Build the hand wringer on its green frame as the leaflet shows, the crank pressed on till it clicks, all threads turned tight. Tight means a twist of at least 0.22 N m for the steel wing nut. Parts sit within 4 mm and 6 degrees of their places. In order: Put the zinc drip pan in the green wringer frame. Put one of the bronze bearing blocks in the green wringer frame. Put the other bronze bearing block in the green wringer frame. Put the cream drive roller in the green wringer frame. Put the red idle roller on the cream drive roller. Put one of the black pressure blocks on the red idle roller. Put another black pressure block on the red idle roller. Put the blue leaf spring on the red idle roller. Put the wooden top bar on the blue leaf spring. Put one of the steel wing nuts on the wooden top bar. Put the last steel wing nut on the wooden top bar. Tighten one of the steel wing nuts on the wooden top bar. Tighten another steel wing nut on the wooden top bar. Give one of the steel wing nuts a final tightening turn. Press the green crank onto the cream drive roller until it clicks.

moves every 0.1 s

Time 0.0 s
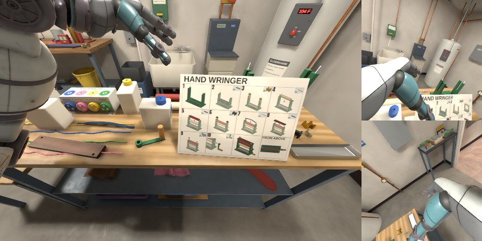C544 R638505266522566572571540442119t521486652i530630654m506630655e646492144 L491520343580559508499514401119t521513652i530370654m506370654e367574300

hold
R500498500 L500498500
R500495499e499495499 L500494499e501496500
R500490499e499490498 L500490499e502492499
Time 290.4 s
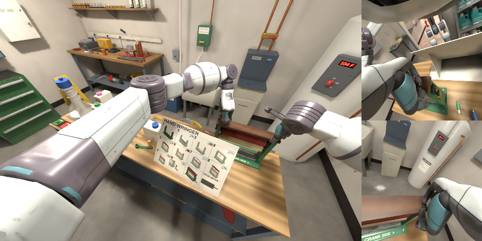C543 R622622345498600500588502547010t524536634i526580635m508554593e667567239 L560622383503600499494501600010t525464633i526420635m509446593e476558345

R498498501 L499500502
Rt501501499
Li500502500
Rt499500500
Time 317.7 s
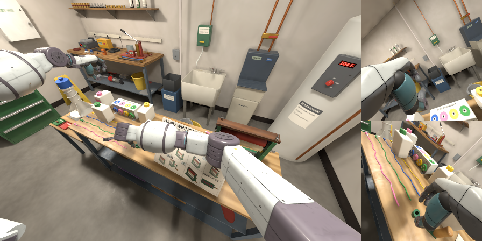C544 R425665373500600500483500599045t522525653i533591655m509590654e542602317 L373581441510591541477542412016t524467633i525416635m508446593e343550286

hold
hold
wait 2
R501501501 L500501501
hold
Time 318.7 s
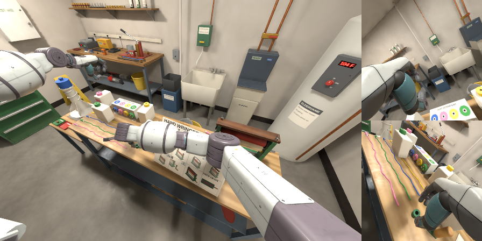C544 R425666373500600500483500599045t522525653i533591655m509590654e542603317 L373581441510591541477542412016t524467633i525416635m508446593e343550286

R500521501
R500522501
R500516501t500502500i500498500m500498500
R500514501t500505500i500495500m500495500e498503498
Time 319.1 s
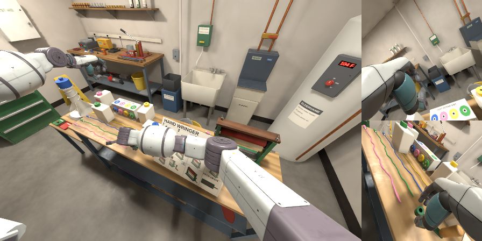C544 R425675373500600500484500599043t522526653i533590655m509589654e540606314 L373581441510591541477542412016t524467633i525416635m508446593e343550286

R500512500i500495500e498502499
R500506500t499500500i500499500m499500500
Rt500506499i500497499m500497499
Rt499500500i500498500m500499500
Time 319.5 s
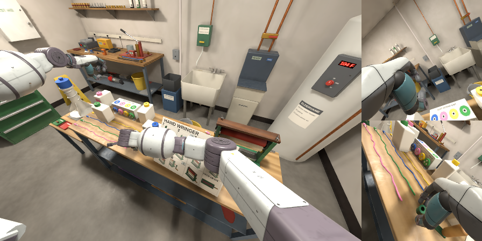C544 R425677373500600500484500599034t521531653i533586654m509586654e540607314 L373581441510591541477542412016t524467633i525416635m508446593e343550286

Rt500503500i500496500m500496500
Rt500503500i500496500m500496500
Rt500504500i500495500m500495500
Ri500495500m500496500
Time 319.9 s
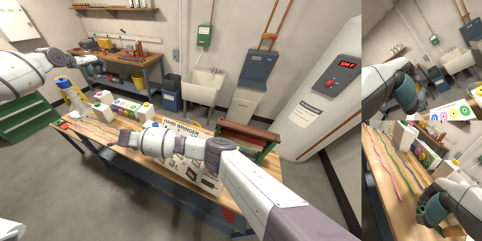C544 R425677373500600500484500599026t521534653i533580655m509581654e540607314 L373581441510591541477542412016t524467633i525416635m508446593e343550286

Rt500503500i500496500m500496500
Rt500503500i500495500m500495500
Rt500503500i500495500
Rt500501500i500499500m500499500
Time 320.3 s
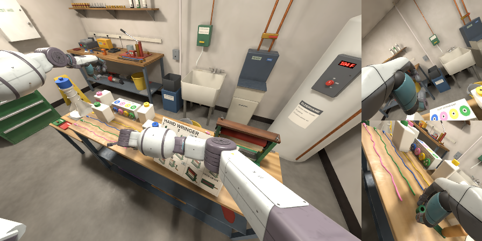C544 R425677373500600500484500599020t521535653i534576655m509577655e540607314 L373581441510591541477542412016t524467633i525416635m508446593e343550286

Rt501514497i499495498m500495498
R500500500499501500500t503527491i498489496m499489495
R500499500t504534487i498484494m499485493
R500493500500500500500m499484492
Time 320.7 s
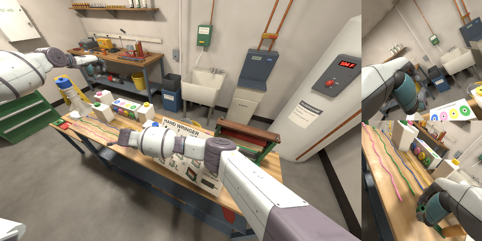C544 R425676373500600499485501599015t522540652i534575654m509577654e540607314 L373581441510591541477542412016t524467633i525416635m508446593e343550286

R500487500t504532488i497482494m499482492
R500484500
R500484500
R500484500t503532487
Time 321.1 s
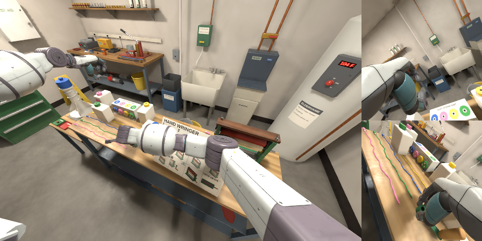C544 R426670373500600500485500599015t522540653i534574654m509576655e541605315 L373581441510591541477542412016t524467633i525416635m508446593e343550286

R500485500e501492505
R499491499e500493504
hold
hold
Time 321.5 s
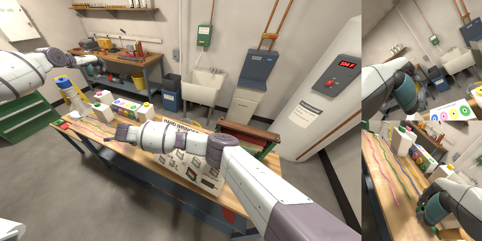C544 R425667373500600500485500599015t522540653i534574654m509576655e541603316 L373581441510591541477542412016t524467633i525416635m508446593e343550286

hold
R501484499500500500500
R502467498501500502500
R503454498501501503500e513486508
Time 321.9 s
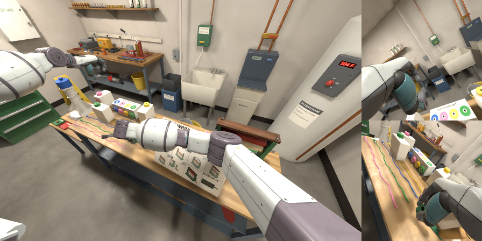C544 R426658373497600501485499599015t522540652i534575654m509576655e543601317 L373581441510591541477542412016t524467633i525416635m508446593e343550286

R504450497501501504500e513483510
R503446497501501504500e514472515
R503445496501501504500e514464517
R503445496501501504500e513464515
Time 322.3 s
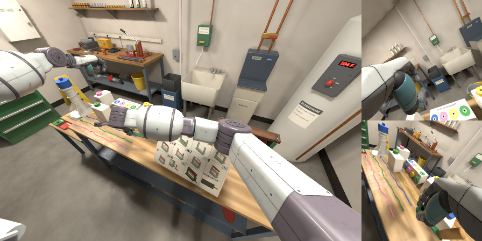C544 R427634371490599504487495599015t522540652i534575654m509576655e549591323 L373581441510591541477542412016t524467633i525416635m508446593e343550286

R504446496501501504500e513458515
R504446496501501504500e514449517
R506445498502501504500e515449514
R511448499502501505500e519465508
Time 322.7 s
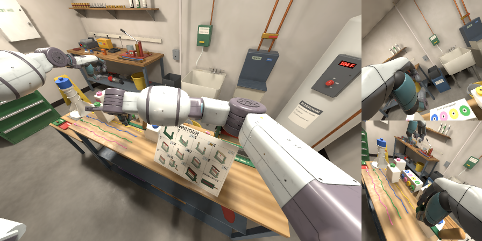C544 R429611370482598507489491599015t522540652i534575654m509576655e556571330 L373581441510591541477542412016t524467633i525416635m508446593e343550286

R517449500502502507500e524478503
R527454503503504508500e533488500
R536459505505505509500e540494497
R544468508506506510500e548502493
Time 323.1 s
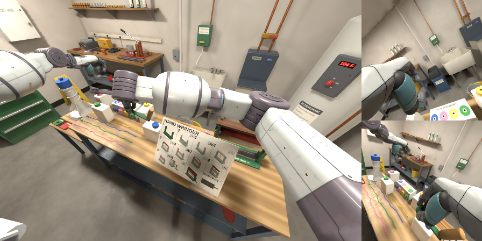C544 R441592372470594515497483599015t522540652i534575654m509576655e570565330 L373581441510591540477542412016t524467633i525416635m508446593e343550286

R548475510506507511500e552507488
R551483511506507512500e552520482
R552488511507507511500
R553493512507507511500
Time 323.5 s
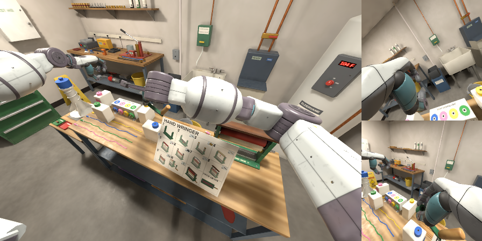C544 R462584377456585528511474596015t522540653i534574654m508576655e592573323 L373581441510591540477542412016t524467633i525416635m508446593e343550286

R552491512507507511500e549518473
R553493512506508511500e547516471
R553492512507508511500e545516469
R553493512507507511500e542516467
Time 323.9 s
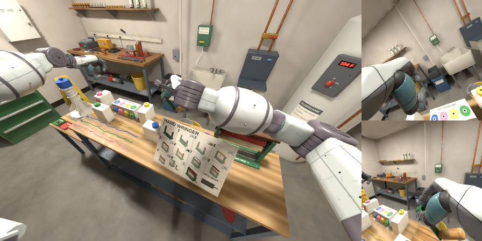C544 R485580383446573542526467591015t522540653i534574654m508576655e613581310 L373581441510591541477542412016t524467633i525416635m508446593e343550286

R552492512507507511500e539516466
R552492512507508511500e536515465
R552493511507508511500e533514465
R552493511507507511500e531513464
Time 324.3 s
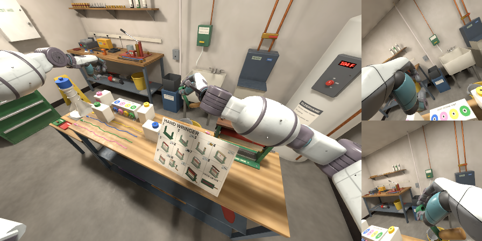C544 R508576389440558555542464584015t522540652i534574654m508576655e629587295 L373581441510591541477542412016t524467633i525416635m508446593e343550286

R552495510506506511500e529512463
R553496509506506510500t502532488m499482491e527509462
R550498507505505509500e524507464
R531500503503503505500e515504478
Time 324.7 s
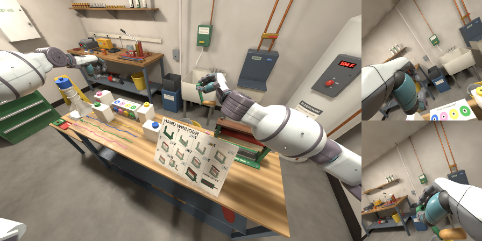C544 R530574393437545563553465577015t522540653i534574654m508576655e641591279 L373581441510591541477542412016t524467633i525416635m508446593e343550286

Re505502493
hold
hold
R499500500
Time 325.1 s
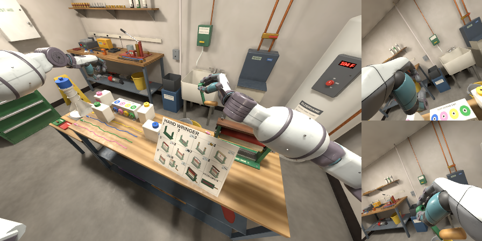C544 R530574393437544564553464577015t521540653i534574654m508576655e643591277 L373581441510591541477542412016t524467633i525416635m508446593e343550286

hold
hold
R501499499
R500499500500500500500 L499500500
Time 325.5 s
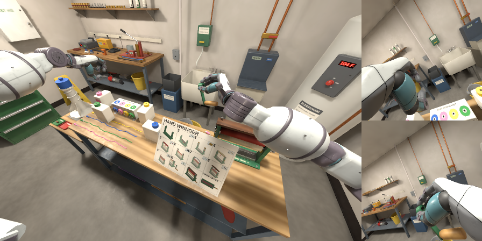C544 R530574393437544564553464577015t521540653i534574654m508576655e642591277 L373581441510591541477542412016t524467633i525416635m508446593e343550286

hold
hold
hold
R524501500502501503500e512499482
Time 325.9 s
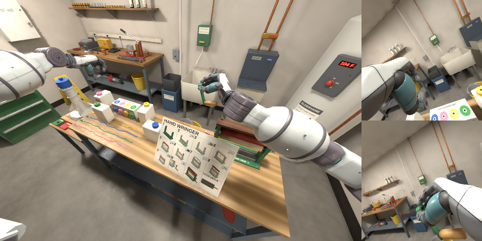C544 R531574393437543564553464577015t522540653i534574654m508576655e643592277 L373581441510591541477542412016t524467633i525416635m508446593e343550286

R547503501503502506500e523499464
R557506499503501506500e527497456
R557507497503500505500e525494456
R555510495502499504500e524491456
